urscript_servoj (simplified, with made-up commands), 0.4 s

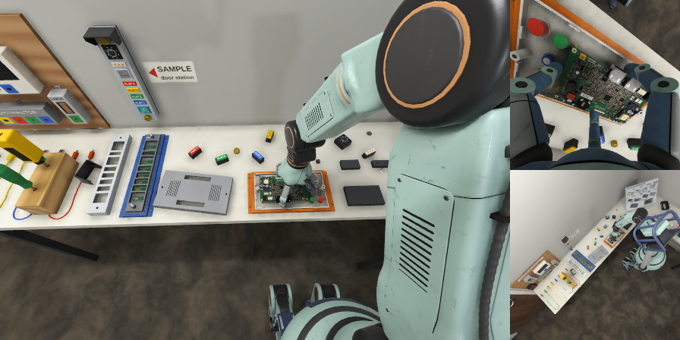R joints -13 25 121 -3 28 -76, 366 92 34, -5 0 -100, -2 100 0, 98, tips 0 -60 147, 48 27 147, -49 27 147. Torso joints 249. Base. Camera 42 209 682, 52 -1 -85, -1 -100 0
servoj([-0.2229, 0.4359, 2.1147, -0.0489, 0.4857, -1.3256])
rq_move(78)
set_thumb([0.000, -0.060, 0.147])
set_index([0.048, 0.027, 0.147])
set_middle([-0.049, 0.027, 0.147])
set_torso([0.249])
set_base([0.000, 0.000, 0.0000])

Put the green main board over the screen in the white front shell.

servoj([-0.2179, 0.4569, 2.1101, -0.0614, 0.4775, -1.3260])
rq_move(105)
set_thumb([0.000, -0.059, 0.147])
set_index([0.041, 0.026, 0.147])
set_middle([-0.044, 0.025, 0.147])
